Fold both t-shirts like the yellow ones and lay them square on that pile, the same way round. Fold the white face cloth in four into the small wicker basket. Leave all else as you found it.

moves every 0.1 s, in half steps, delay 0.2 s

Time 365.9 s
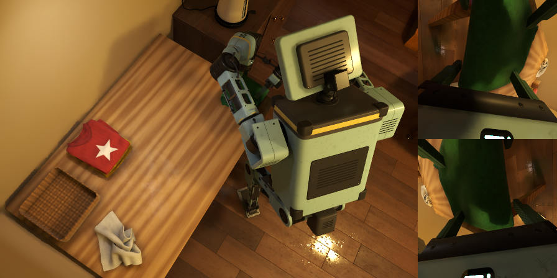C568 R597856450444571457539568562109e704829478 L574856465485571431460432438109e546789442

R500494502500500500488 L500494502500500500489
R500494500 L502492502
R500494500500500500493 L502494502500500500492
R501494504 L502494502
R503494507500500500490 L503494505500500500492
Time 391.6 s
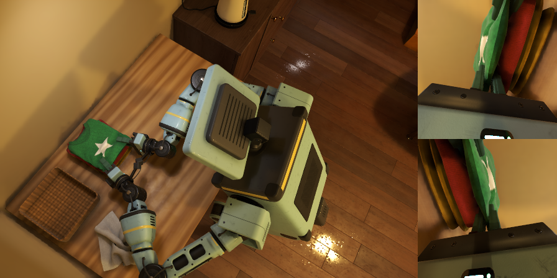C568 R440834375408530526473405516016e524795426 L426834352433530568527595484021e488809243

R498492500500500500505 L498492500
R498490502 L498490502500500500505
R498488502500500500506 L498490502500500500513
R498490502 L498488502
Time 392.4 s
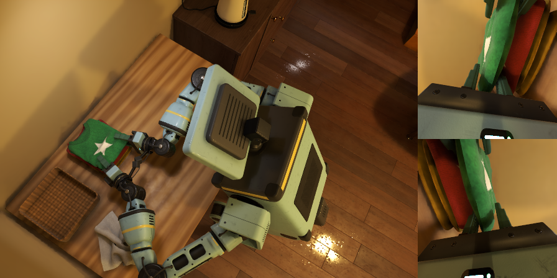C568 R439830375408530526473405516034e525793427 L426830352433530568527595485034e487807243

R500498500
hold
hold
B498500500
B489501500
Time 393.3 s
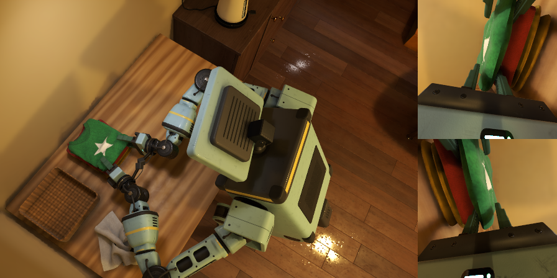C568 R444830372408530526473405516034e529793425 L431830349433530568527595484034e491807241

B455507500
B467505500
B484502500
hold
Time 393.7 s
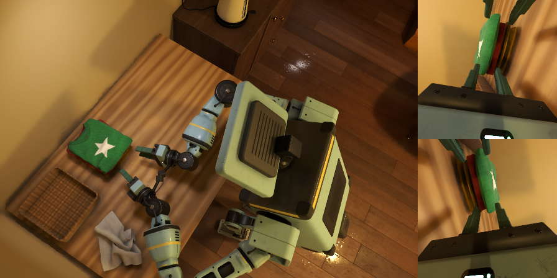C568 R464829360408530526474405515034e547793414 L450829337433530568526595485034e510807230

hold
hold
hold
hold
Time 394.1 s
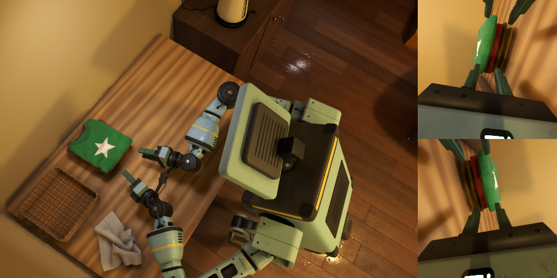C568 R465830360408530526473405516034e551793412 L451830337433530568527595485034e513807228

hold
hold
hold
hold
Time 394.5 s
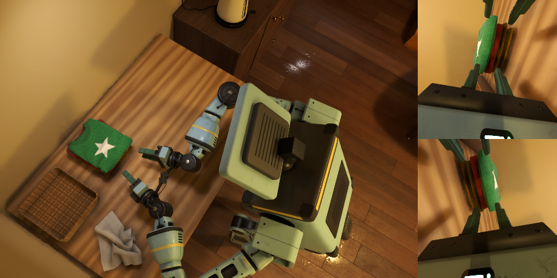C568 R465829360408530526473405516034e551793412 L452829337433530568527595485034e513807228

R505498505496500499500 L501496496490498500500
R512496512490500500500 L501494494479496502500
R517494518488498500500 L502492492475496501500
R519496518486498499500 L502496490475496501500
R515496515488498500500 L500498490478500500500
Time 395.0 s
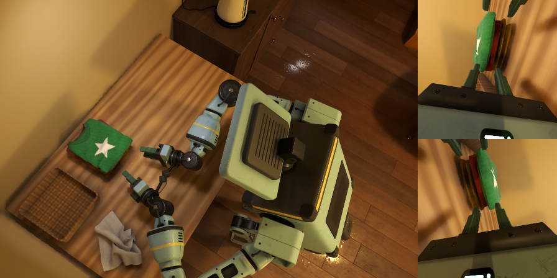C568 R467829362408531524473406520034e552793414 L452829336431536563526593476034e512804228

R512496512490498500500 L500500492480504496500
R512496510490500500500 L500500492483506495500
R512498510490500500505 L500500492482506497500
R512498512492500500500 L500502490482506497500
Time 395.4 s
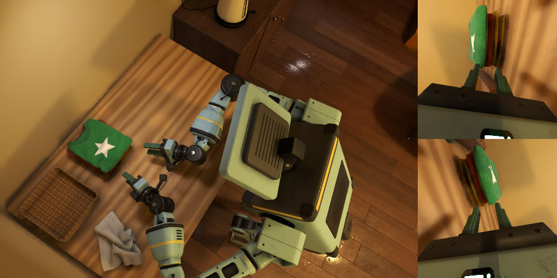C568 R470827365408533520473408528034e554793421 L452828334432546558527588461034e511798229

R514496513490498500500 L498502489482506497500
R513496515490498500497 L498502487482506497500
R513496515490498500500 L499500485483506495500
R514496513488500500500e512494523 L497502483483506495500
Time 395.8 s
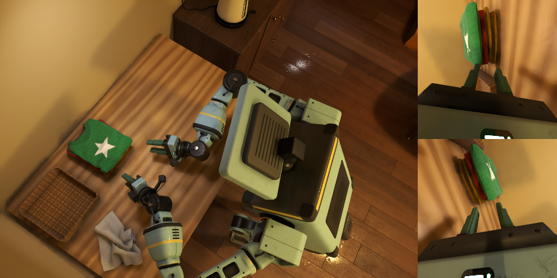C568 R473827367408534517473410535038e556794426 L452828331436554554526582449034e511794230

R515494515488500500500e514496525 L497500483482506497500
R515494515488498500500e517500530 L497500485482506497500
R515496517488498500500 L497502483482504497500
R515494515488498500500 L495500483482504497500
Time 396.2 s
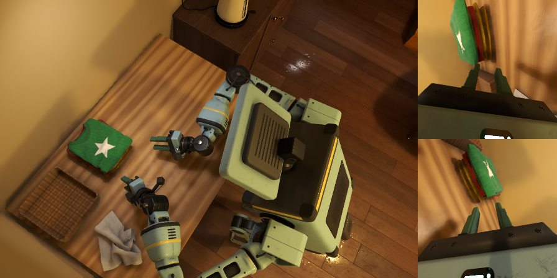C568 R477826370407535513473413542036e559793431 L451829328440563549526574438034e511790230

R517496516486500499504 L496502481483506495500
R517496518486500499500 L495502483483506495500
R517494518488498500497 L497502483482506497500
R517494516486498499500 L495500483482506497500
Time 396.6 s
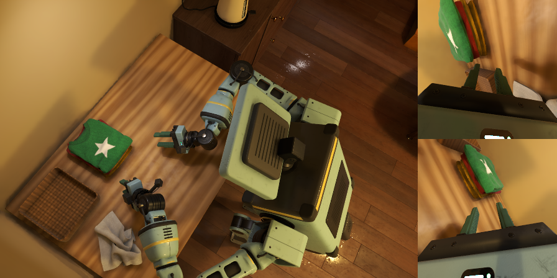C568 R480825374407537509473418550040e564794438 L450829324444571543525564428034e511787231

R517494518486498499500 L495500483482506497500
R517494518486498499500 L495502483482506497500e498482510
R519494518486498499500 L495502483482504497500
R519494518486500499500 L495502485483504495500
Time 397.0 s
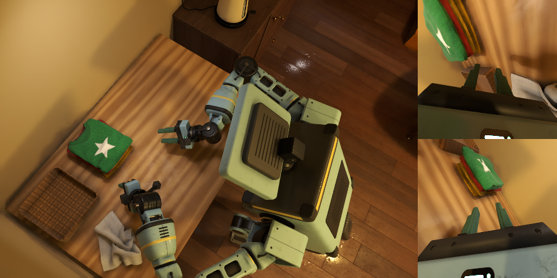C568 R484823378407537504472424558037e569796444 L449829321447577536523553419034e510785232

R519494518485500501505 L495502485483506495500
R519492518485498501500 L495502485482506497500
R519492520484498499500 L495502485482506497500
R525490527478498500497e544500537 L493502484483512493500
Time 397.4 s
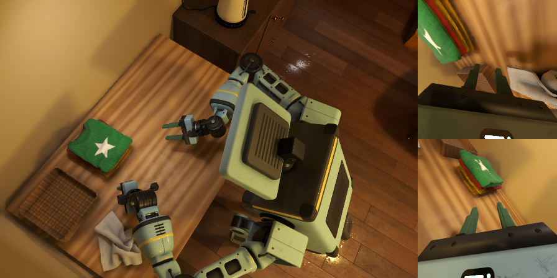C568 R488822381407537499472430566042e575797450 L448829317451583527521542412034e509782234

R534488533474498499500 L492504480484518489500
R540486538471496501500 L490506480484522487500
R538486536469496500500 L490508480484522487500
R536486537470498498500 L488512479482522486500
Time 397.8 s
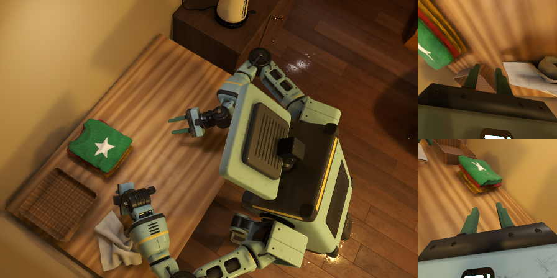C568 R495819387407536491470442576039e584798457 L446830313459589521513529405034e509781236

R536486535472498499503 L488514479482522486500
R536486533473496501500 L490516480484522489500
R534486533473496501500 L490518480484522489500
R532486533474498499500 L490518480482522486500
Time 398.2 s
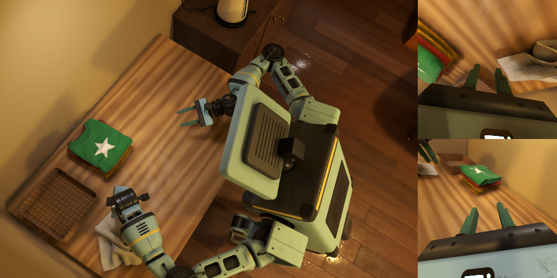C568 R503816395408533482468460586042e600800465 L444833309471594516499516401034e507781240

R530488532474498499500 L489518482482522486500
R529488530476498499500 L491518484484522487500
R529488528478498500505 L492520486484522489500
R526488525480498500500e555490509 L494518489484520489500
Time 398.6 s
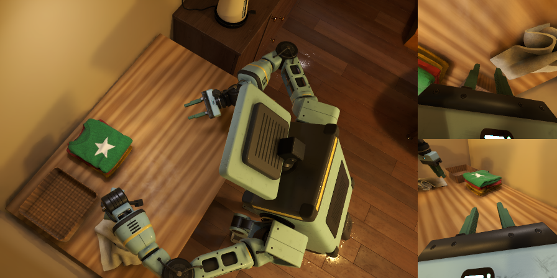C568 R510813402408529474467478592042e615801470 L441837305482598508483504402034e505782245

R524490525482498501497e550488505 L496518491484520489504
R522492523484498501500 L495518493486518489500
R519492520485498501500 L497522493490514490500
R515492517488498500500 L497520495491510492500e495502524
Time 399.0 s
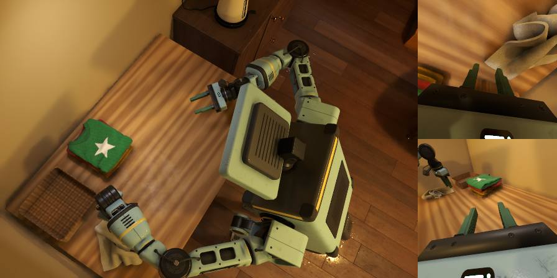C568 R516811408408524468466491593044e627799471 L440841302491600498467495406038e503783252

R514494513490498500500 L499520496493508493500
R509496508494500501500 L500512500496506497500
L500506500498502500503
R500500500500500500504
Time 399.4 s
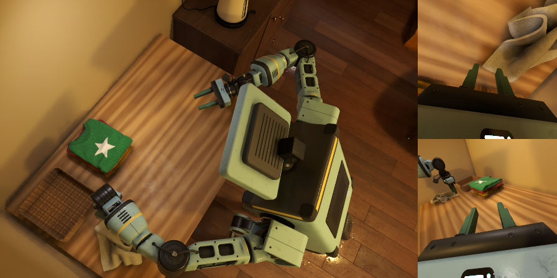C568 R520809411409521465464499593044e635798471 L440845302496600493460492409038e501784258

L500500500500500500495
hold
R500500500500500500497
hold
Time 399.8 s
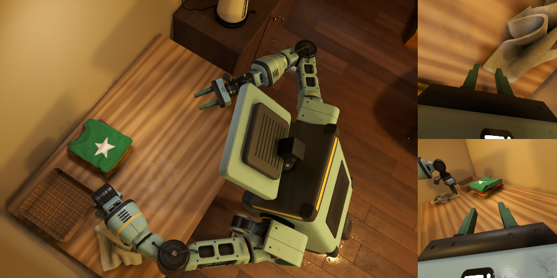C568 R520809411408521465464499593048e635798471 L440845302496600492459491409036e501785258

hold
L499504496
L498510491
L497518493
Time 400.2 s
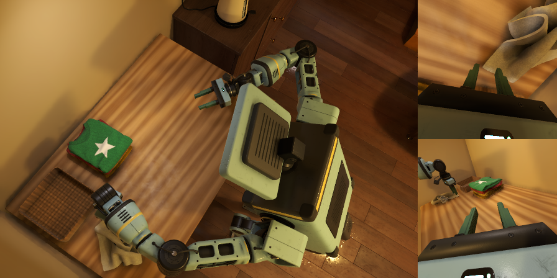C568 R520809411408521465465499593045e635798471 L440845302496600492460491409036e501785258

L498524498
L500528500
L500528500
L500524500
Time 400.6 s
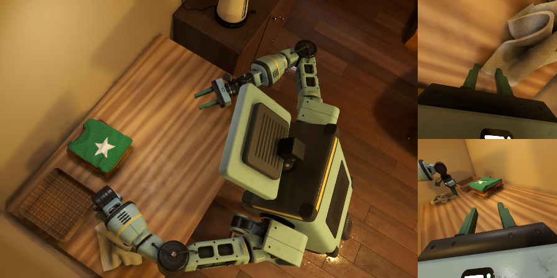C568 R520809411408521465465499593045e635798471 L439849300496600492460491409036e501787258

L500516500
hold
L500506500500500500495
hold
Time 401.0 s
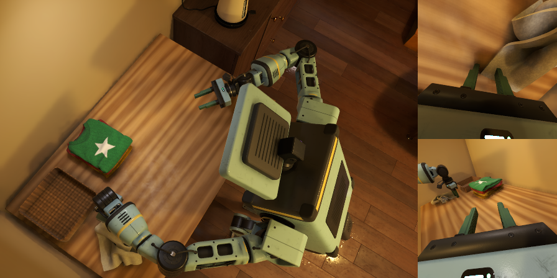C568 R520809411408521465464499593045e635798471 L439853300496600492460491409036e501789258

L499504496500500500494
hold
L499504496500500500493
L497504493
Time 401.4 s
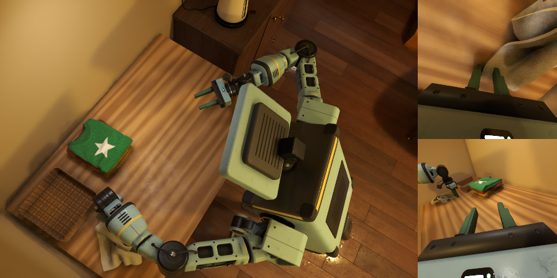C568 R520809411408521465464499593045e635798471 L439853300496600492460491409025e501789258

L497506493500500498496
hold
L499506496500500500495
L499506494
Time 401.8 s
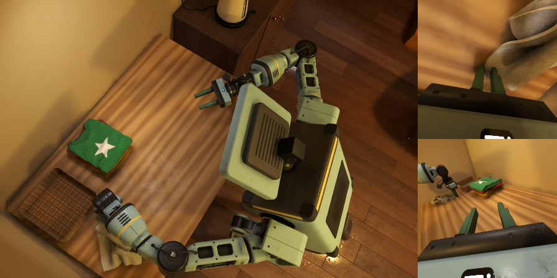C568 R520809411408521465464499593045e635798471 L439853299496600493460492409015e501789258

L499506494498500500496
L497506493
L497506493
L497506493
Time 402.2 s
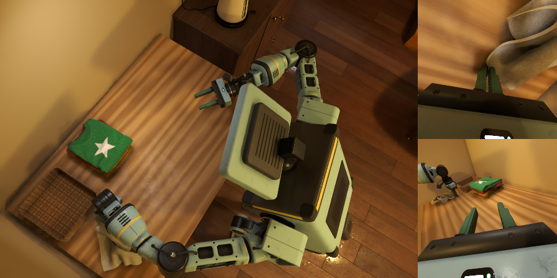C568 R520809411408521465464499593045e635798471 L438853299496600492460491409006e501789257

L497506493
hold
hold
L501506496
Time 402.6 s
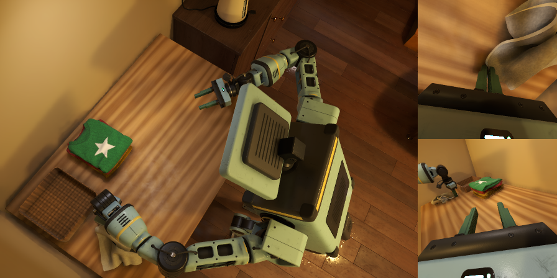C568 R520809411408521465464499593045e635798471 L438853298496600492460491409005e501789257

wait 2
L500500498
L500492498
L500484498
L502474498502500500500
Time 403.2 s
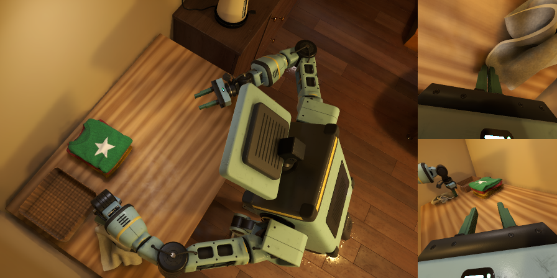C568 R520809411408521465464499593045e635799471 L438853298496600492460491409005e501789257

L504466503506498499495e506478489
L505460505508496500500
L509452506510494500500
L513444507512494500500
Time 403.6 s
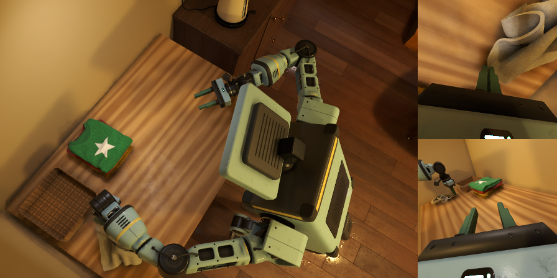C568 R520809411408521465464499593045e635798471 L439847298496600495461494408003e502786256

L513436507512494500500
L515436509510494500500
L514436511510494500500
L516438511512494500500e512474482
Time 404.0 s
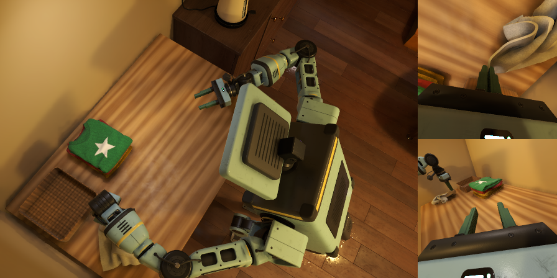C568 R520809411408521465464499593045e635798471 L441834299496600503465501406003e503782251

L514438513518492499500e512474480
L515440515522488500500
L517442518524488501500
L517442519524488501500
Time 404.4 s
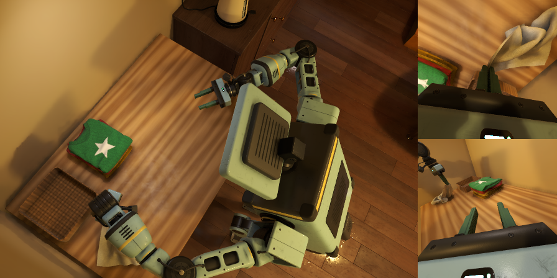C568 R520809411408521465464499593045e635798471 L445821302495599514470512405003e505777247

L516440521524488501500
L520440524524488501500
L519440526524488501500e514486478
L519440526524488501500
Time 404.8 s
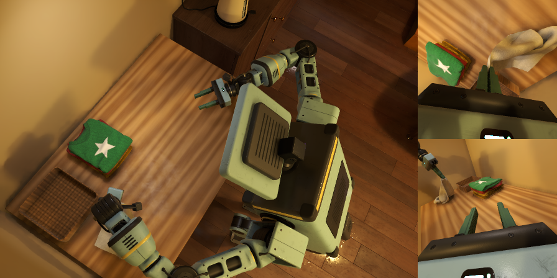C568 R520809411408521465464500593045e635798471 L449808306493595531479528407003e508775241

L519442528524488501500
L519444528524488501500
L519448530524488501500
L518450532524488501500
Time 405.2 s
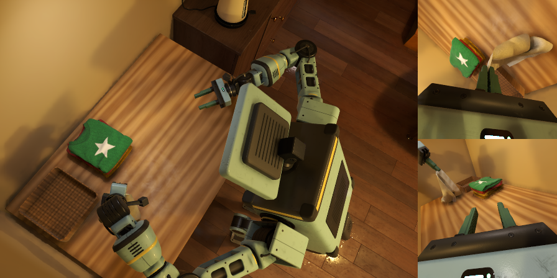C568 R520809411408521465464499593045e635798471 L453795312489588546487545412003e510772237

L518450534524488501500e508490489
L519450538522490500500
L520452543522490500500
L522452547522490500500
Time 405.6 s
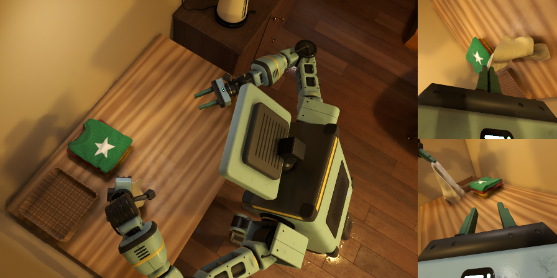C568 R520809411408521465464499593045e635798471 L457784319484579560494560420003e512771234

L522454547522488500500
L525452550522488502500e504488501
L525454552522490502500e504486503
L523456551522490500500e503486505
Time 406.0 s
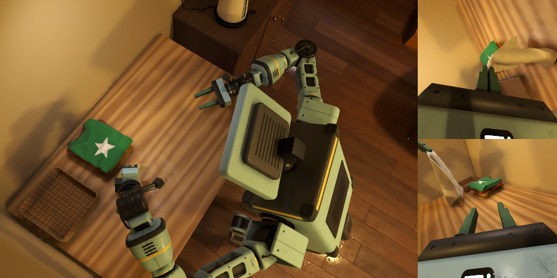C568 R520809411408521465465499593045e635798471 L462774329479568570501572430003e513770234

L523460551522490500500
L523464549522490502500
L521464549524490503500e492506511
L520468547522488500500e492508509
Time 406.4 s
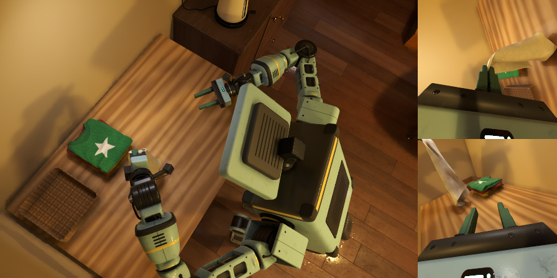C568 R520809411408521465465500593045e635798471 L467765340473556578505582443003e513767235

L516476542522488500500e497500506
L515480538522490502500
L516484532518492501500
L515490529512494500500
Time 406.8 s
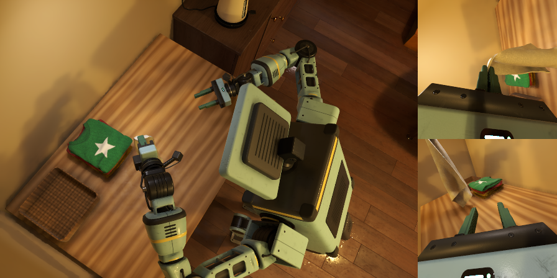C568 R520809411408521465465499593045e635798471 L472758349465543583509590458003e512766238

L513492529510496500500
L511492527510496500500
L510492524510494500500
L508492522510494502500
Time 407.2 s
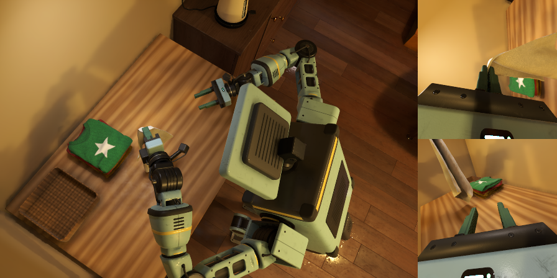C568 R520809411408521465465499593045e635798471 L475756356462535586511594467003e512765240

L508494520510496502500e491508513
L509496518510496500500e490514510
L504498511
hold
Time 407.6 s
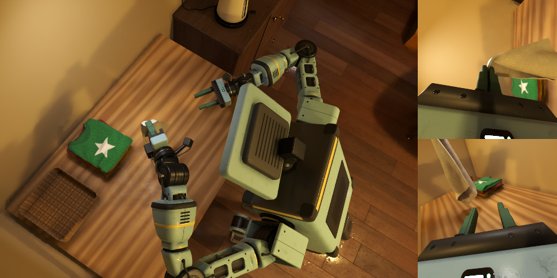C568 R520809411408521465465500593045e635798471 L477755360459529586512596474003e511765242

hold
hold
hold
hold
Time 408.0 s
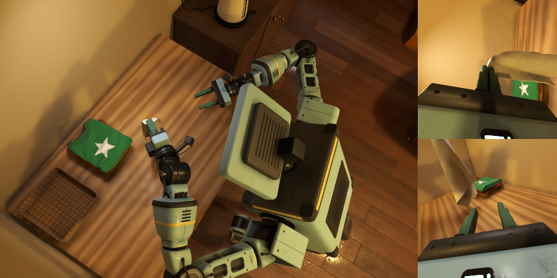C568 R520809411408521465464499593045e635798471 L477754361458528586512596475003e510766243

hold
hold
hold
hold
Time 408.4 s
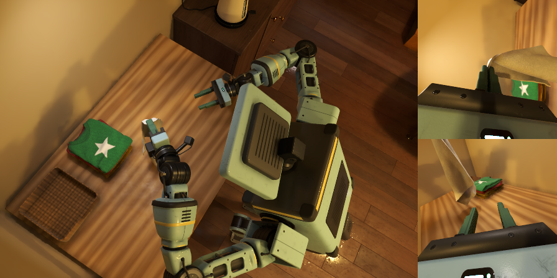C568 R520809411408521465464499593045e635798471 L477754361458528586512596475003e510766243

hold
hold
hold
hold
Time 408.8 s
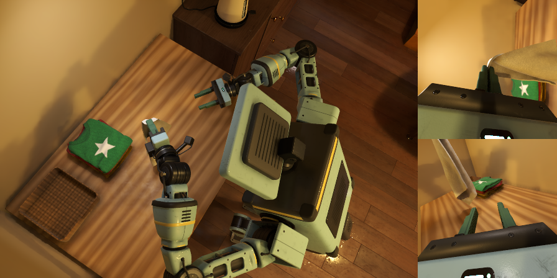C568 R520809411408521465464499593045e635798471 L477754361458528586512596475003e510766243

hold
hold
hold
hold
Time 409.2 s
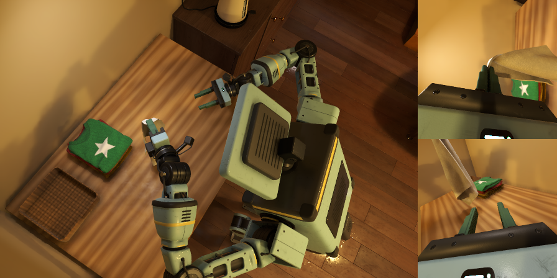C568 R520809411408521465464499593045e635798471 L477754361458528586512596475003e510766243

hold
hold
hold
hold
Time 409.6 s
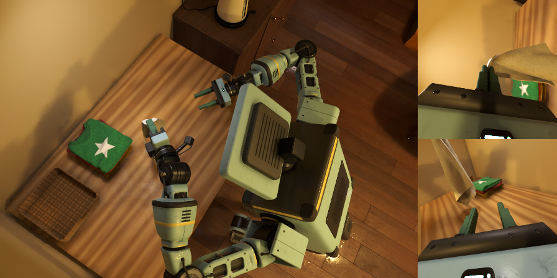C568 R520809411408521465465499593045e635798471 L477754361458528586512596475003e510766243

hold
hold
hold
hold
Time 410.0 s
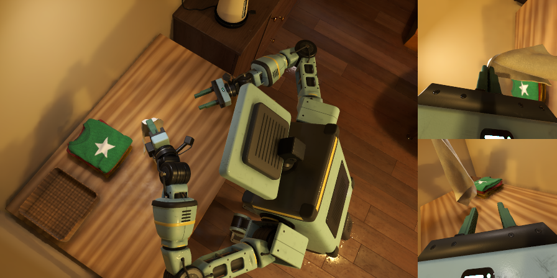C568 R520809411408521465464499593045e635798471 L477754361458528586512596475003e510766243

hold
hold
hold
hold
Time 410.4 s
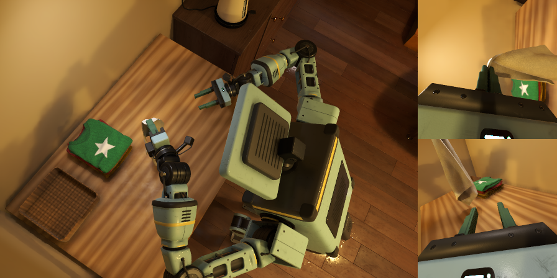C568 R520809411408521465464499593045e635798471 L477754361458528586512596475003e510766243

hold
hold
hold
hold
